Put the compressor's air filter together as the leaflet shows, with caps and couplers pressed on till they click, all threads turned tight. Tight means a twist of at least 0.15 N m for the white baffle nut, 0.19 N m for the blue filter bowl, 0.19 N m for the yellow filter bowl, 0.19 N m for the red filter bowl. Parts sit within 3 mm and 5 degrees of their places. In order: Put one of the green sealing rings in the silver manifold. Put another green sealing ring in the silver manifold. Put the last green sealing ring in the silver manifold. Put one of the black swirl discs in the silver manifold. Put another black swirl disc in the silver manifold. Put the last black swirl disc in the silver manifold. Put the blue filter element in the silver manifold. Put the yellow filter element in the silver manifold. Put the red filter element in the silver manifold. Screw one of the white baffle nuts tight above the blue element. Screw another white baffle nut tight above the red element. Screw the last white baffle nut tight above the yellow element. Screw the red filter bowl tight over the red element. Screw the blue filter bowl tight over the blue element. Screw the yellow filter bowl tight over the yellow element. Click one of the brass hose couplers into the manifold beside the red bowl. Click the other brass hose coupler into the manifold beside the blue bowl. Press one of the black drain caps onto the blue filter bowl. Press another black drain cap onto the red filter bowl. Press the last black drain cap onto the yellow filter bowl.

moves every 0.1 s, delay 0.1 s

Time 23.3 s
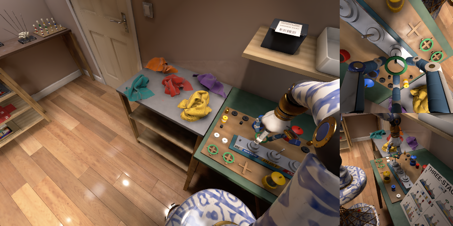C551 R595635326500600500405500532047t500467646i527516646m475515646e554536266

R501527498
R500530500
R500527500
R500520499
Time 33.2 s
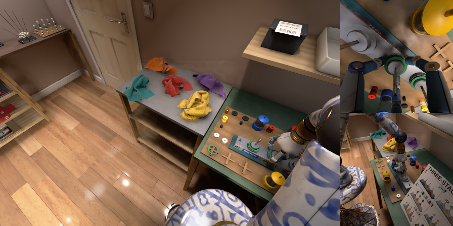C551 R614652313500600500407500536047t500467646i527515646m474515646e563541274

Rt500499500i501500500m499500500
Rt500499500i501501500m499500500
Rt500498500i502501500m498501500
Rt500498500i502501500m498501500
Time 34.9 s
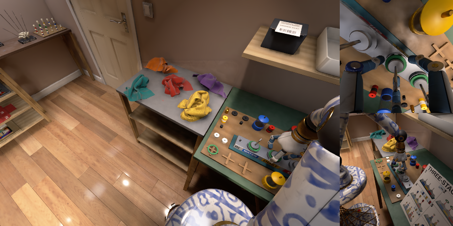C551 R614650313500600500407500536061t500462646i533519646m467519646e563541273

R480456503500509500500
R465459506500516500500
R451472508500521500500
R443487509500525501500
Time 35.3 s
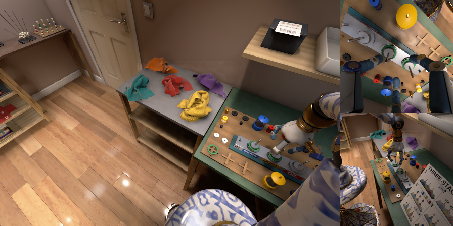C551 R606632315501600500412500548067t500459646i536521646m464521646e556535261

R439501510500527501500
R438513510500527501500
R438529509500527501500
R440541509500527501500
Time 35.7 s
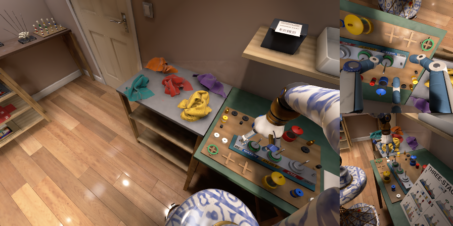C551 R580632319501600501438500578067t500459646i536521646m464521646e550532253

R444547508500525501500e482507526
R450546507500522501500
R465533504500515501500
R482518502500508501500
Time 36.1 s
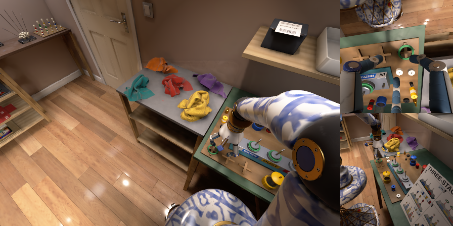C551 R556650322501600500471501596067t500459646i536521646m464521646e542535263

R493508500501504501500
hold
hold
hold
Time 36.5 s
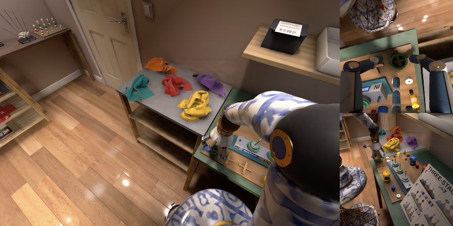C551 R551655323500600500478500598067t500459646i536521646m464521646e540536266

hold
R500509501
R501518502
R501519502
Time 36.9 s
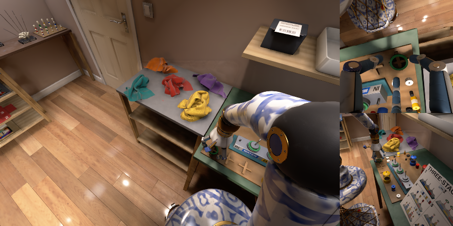C551 R551658323500600500478500598067t500459646i536521646m464521646e540537267

R500515501
R500509500
R500504501
R500501500
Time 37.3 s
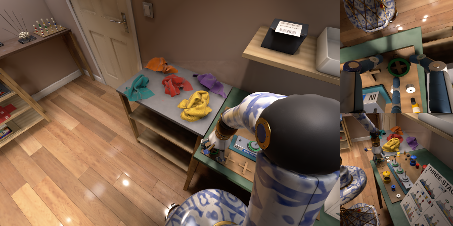C551 R551664323500600500478500598067t500459646i536521646m464521646e539539272

hold
Rt500502500i498499500m502499500
Rt500508500i493496500m507496500
Rt500502500i499499500m501499500
Rt500504500i494497499m505497499
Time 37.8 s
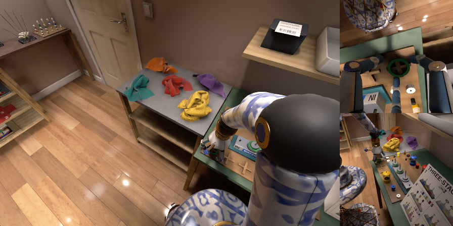C551 R551664324500600500478500598062t500461646i534520646m466520646e539539273

Ri498499500m501499500
Rt500504500i496498500m503498500
Rt500504501i501500501m500500501
Rt500504500m499501500
Rt500500499i498499500m502500500
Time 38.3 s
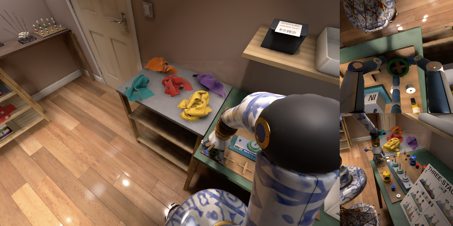C551 R551664324500600500478500598053t500466646i530517647m469517646e539539273

Rt500504499i491495498m508496499
Rt500507498i487493496m512493497
Rt500499501i499500500m499500500
Rt500501500i497498499m503499499
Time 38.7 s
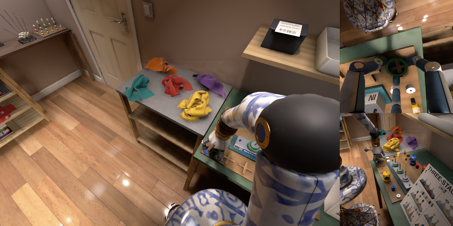C551 R551664324500600500478500598048t500469646i527515646m471516646e539539273

Rt500505499i492496498m508497498
Rt500507498i491495497m510495497
hold
Ri491495497
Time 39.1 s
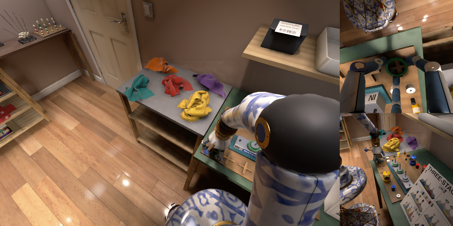C551 R551664324500600500478500598047t500469646i527515646m472516646e539539273

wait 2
R500495500
R503488499
R513474497
R525460494
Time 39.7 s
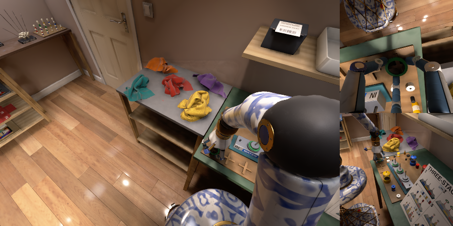C551 R551661323500600500478500598047t500469646i527515646m472516646e540538271

R539452490
R551451487
R557456485
R559464484
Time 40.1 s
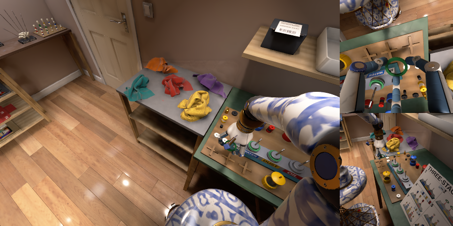C551 R567642319500600501478499598047t500469646i527515646m472516646e547533256

R559477484
R559491484
R559498484
R559500484499500499500e510507522
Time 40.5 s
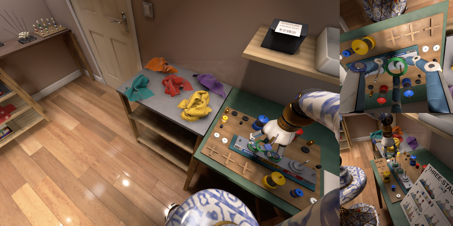C551 R593631312499600501478499598047t500469646i527515646m472516646e552532253

R559501484
R559501485
R555501485
R547502487
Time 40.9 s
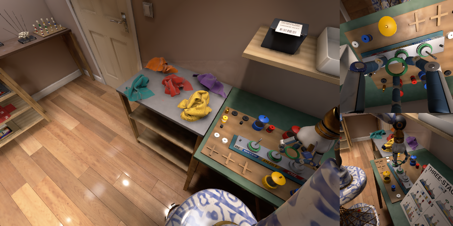C551 R618631306499600500478500598047t500469646i527515646m472516646e558536263

R531506491
R517509496
R507506498
hold
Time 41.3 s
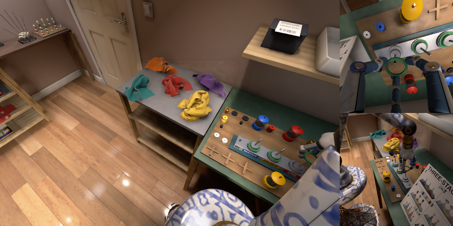C551 R633633302499600500478500598047t500469646i527515646m472516646e566540270

hold
hold
hold
hold
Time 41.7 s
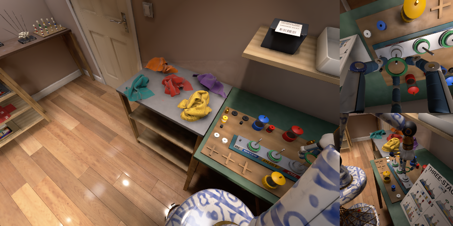C551 R633634302500600500478500598047t500469646i527515646m472516646e566540270

hold
Ri492494497m508496498
hold
R499503500
R498510499
R498519498
R499527498
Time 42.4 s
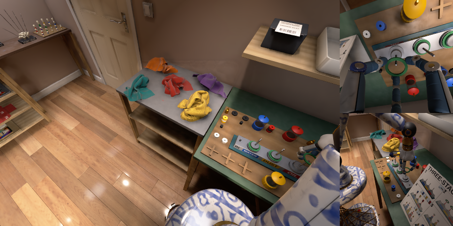C551 R633636302500600500478500598047t500469646i528514646m472516646e566540270

R500530499
R500527500e506508513
R500520500
R500513500t500507498i491496498
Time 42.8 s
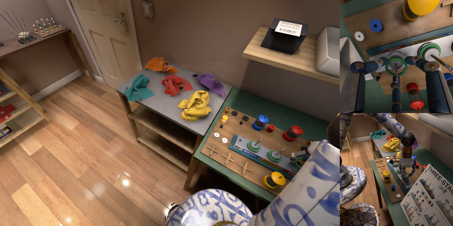C551 R633648301500600500478500598047t500469646i528514646m472516646e569543275

R500508499
R499504500
R499502500
hold
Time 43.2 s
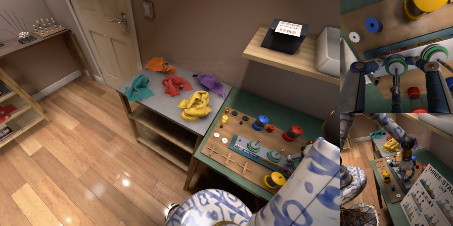C551 R633652301500600500478500598047t500469646i527515647m471516646e570545276

R500501500
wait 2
Rt500504499i495497499m504498499
Rt500501500i499500500m501500500
Rt500499500i501500500m499500500
Rt500498500i501501500m499501500
Rt500498500i502501500m498501500
